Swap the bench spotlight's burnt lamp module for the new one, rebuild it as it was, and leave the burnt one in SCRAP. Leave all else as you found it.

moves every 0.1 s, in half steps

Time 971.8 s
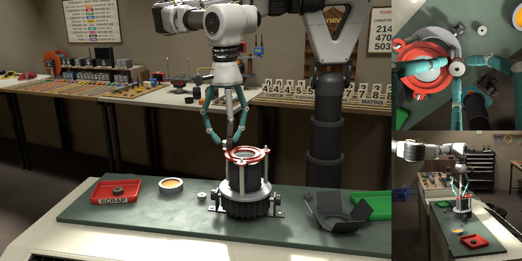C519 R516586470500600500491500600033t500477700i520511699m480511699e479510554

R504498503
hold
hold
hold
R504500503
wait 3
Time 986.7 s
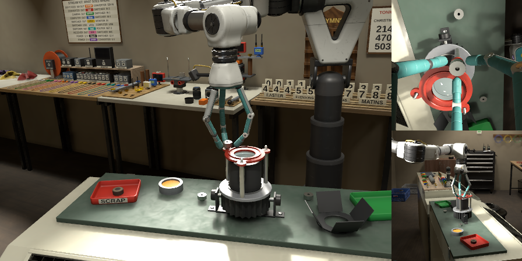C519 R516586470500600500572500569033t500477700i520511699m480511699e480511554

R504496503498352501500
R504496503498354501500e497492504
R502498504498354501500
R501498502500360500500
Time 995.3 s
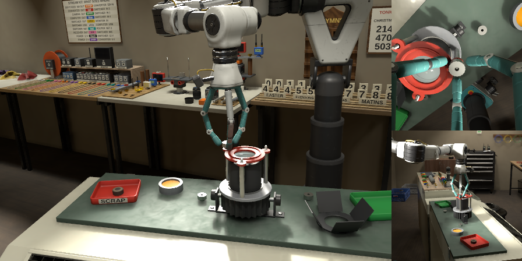C519 R516587470500600500491500600033t500477699i519512699m481512699e480511554

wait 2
Rt500505500i496497500m504498500
R501496502500502500500t500509500
R501496502500506500500t500504500m504498500
R501496502500518500500t500504500i496498500m503497500
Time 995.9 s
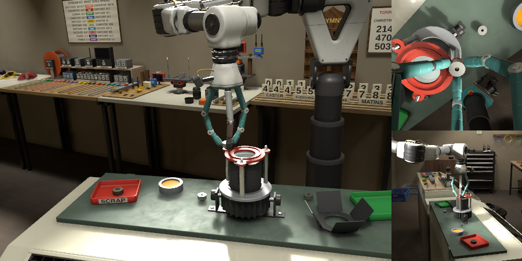C519 R516586470500600500492500600023t500483699i516509700m484510699e480511554

R504496503500556500500t500499500i496498500m503497500e500496500
R504498503500598500500t500502499i497498499m502498499
R504498503500628500500t500506498i492496497m507496497
R503498501500642500500t500510497i488494495m511493496
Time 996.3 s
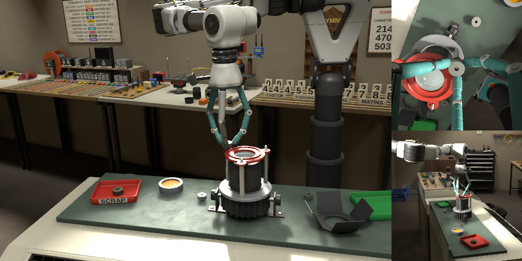C519 R516586470501600500535500594021t500483699i515508699m486509699e480511554

R503496501501646502500
R503496501501646502500m509492496e500502500
R504496503501646502500
R504496503500648500500
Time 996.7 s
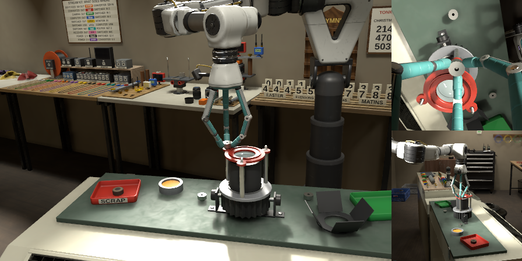C519 R516587470500600500593500538019t500484699i514508699m487509699e480511554

R502496504500648500500
R502496504500648500500e499500503
R504496503500646500500
R504496503500646500500
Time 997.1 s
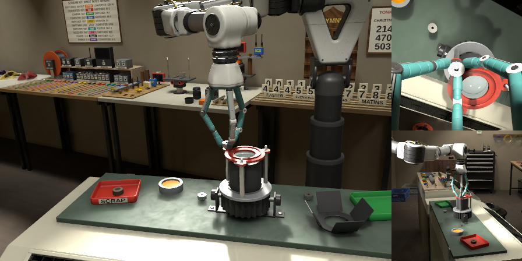C519 R516587470500600500590500457019t500484699i514508699m487509699e480512554

R504496503500648500500
R504496503500648500500
R504496503500648500500e500502500
R504496503500648500500
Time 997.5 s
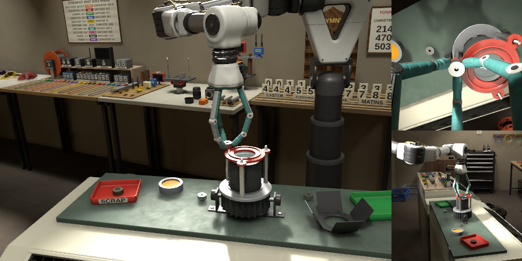C519 R515587470500600500538500408019t500484699i514508699m487509699e480513555

R504496503500646500500
R504496503500646500500
R504496503500646500500
R504496503500648500500e499500503
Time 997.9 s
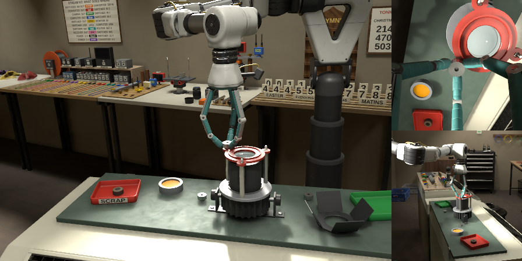C519 R515587470500600500449500414019t500484699i514508699m487509699e480514554

R504496503500648500500t500509497i489493496m510490496
R504496503500648500500t500511496i486494495m510487495
R504496500500648500500t500512496i483495494m511486494
R503496501500648500500t500510497i484499495m510488495
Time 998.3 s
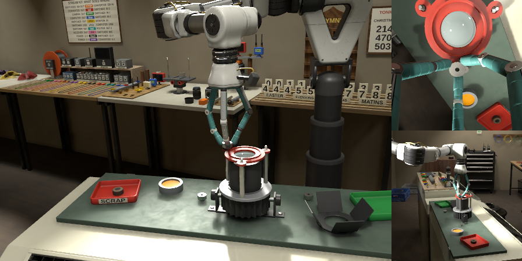C519 R516587470500600500402500480018t500485698i515502698m488511699e480514554

R501496502500648500500t500508498i486504497m507486496e499502503
R502496504500640500500t500509497i484505496m508482494
R501496502500602500500t500510497i481506496m508478494
Rt500511496i480508495
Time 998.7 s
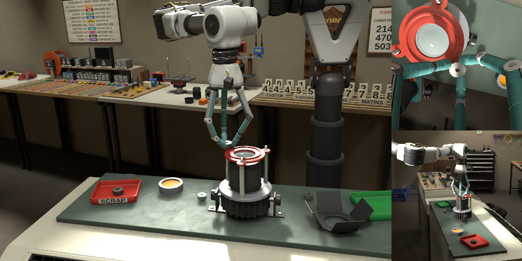C519 R516587470501600500412501548018t500485698i515500698m490513698e480515555

R502496504m506477494
R502496504499508503500
hold
hold
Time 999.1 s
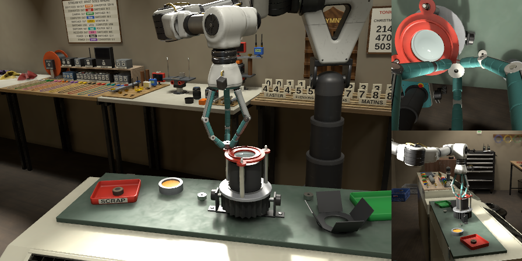C519 R515587469500600500422500562018t500485698i513504698m485509699e480515555

R506496506500500500500
Rt500506498i492501498m506491497
Rt500501500i500499500m500500501
R506496506500498500500t500499500i501501500m499500500
Rt500499500i501502500m498500500
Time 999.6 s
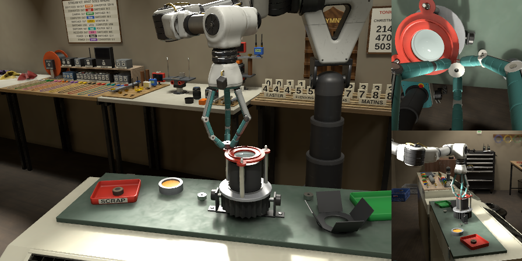C519 R515587470500600500422500562021t500484698i515504699m485510700e480515555

Rt500498500i500502500m498501500
Rt500497500i500502500m497502500
R503492501500486500500t500491500i507508500m493504500
R503478501500460500500t500492501i509510500
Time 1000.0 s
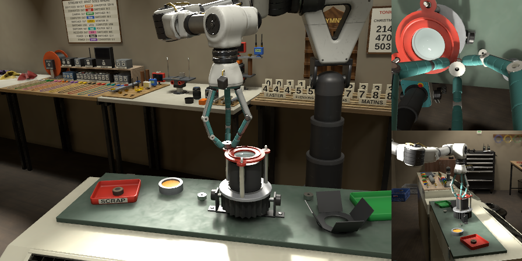C519 R516586470500600500421500562026t500481698i517506699m482511699e480515555

R507460501500428500500t500494501i507508500
R517440502500400500500i502502500
R537438505500382500500t500499500m499500500e503480485
R563444507500374500500t500499500e506484478
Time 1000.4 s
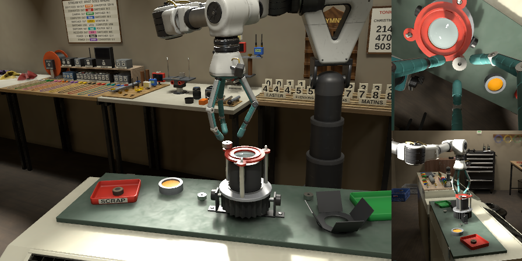C519 R518579470500600500401500517042t500473699i525514699m477514699e480512554

R584464508500372500500e512492468
R598482508500370500500e517502464
R602500508500370500500e521510459
R605510508500370500500e523514458
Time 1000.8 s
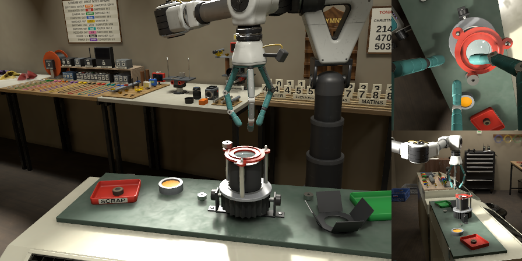C519 R532575471500600500416500446042t500473699i524514699m476514699e483512547

R605518508500370500500e526518456
R605522508500370500500e528518455
R602524508500370500500
R602528508500370500500
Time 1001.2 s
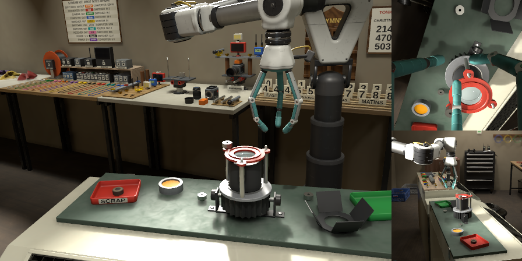C519 R549579472500600500474500403042t500473699i524514699m476514699e488515539

R598536508500370500500
R593546508500372500500
R583558509500372500500e534524463
R567572506500370500500
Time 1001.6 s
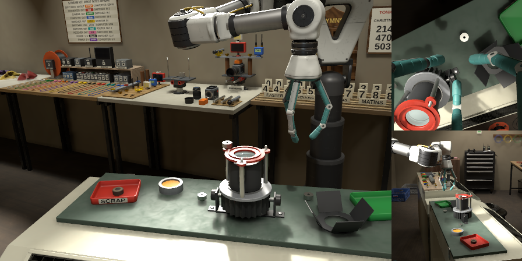C519 R564586473500600500545500411042t500473699i524514699m476514699e494519531

R547586506500370500500
R525596504500370500500
R511598503500370500500
R504598503499370498500
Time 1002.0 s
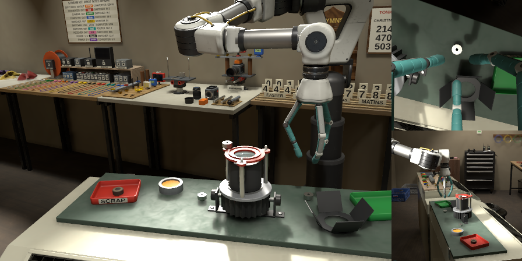C519 R569601473499600500594501465042t500473699i524514699m476514699e498524529

R502596504499370498500e503520505
R504590503499370498500e505516502
R501576502498378501500e507508496
R502560504498390501500
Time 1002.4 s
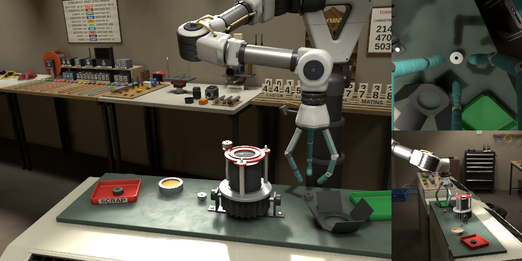C519 R570616473500600500593500536042t500473699i524514699m476514699e499528529

R501538502498418501500
R502520504500452500500
hold
R503500501500494500500
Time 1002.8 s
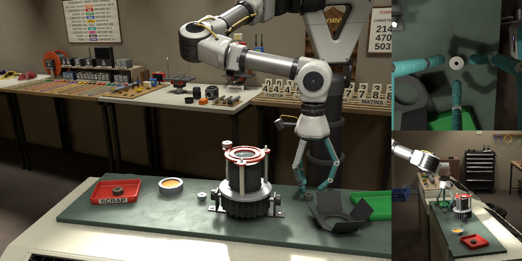C519 R570622473500600500574500567042t500473699i524514699m476514699e500528528

hold
hold
R501510502
R501524502
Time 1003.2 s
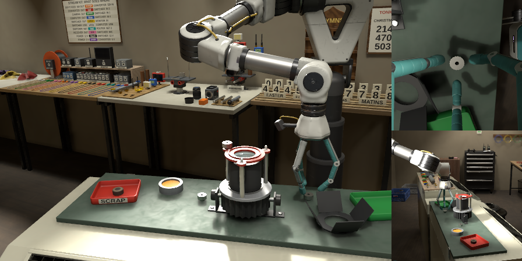C519 R570622473500600500574500567042t500473699i524514699m476514699e500528528

R501532502
R501530502
R503518501
hold
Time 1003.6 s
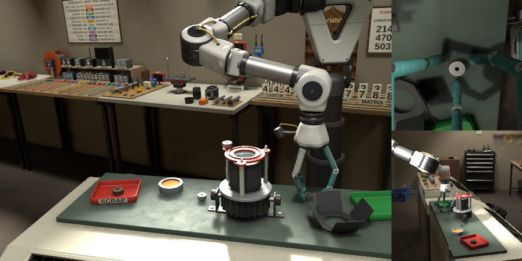C519 R569627473500600500574500567042t500473699i524514699m476514699e501531528

hold
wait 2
Rt500505500i496498500m505497500
R502498504t500511500i491495500m509494500
Rt500512500i490494500m510494500
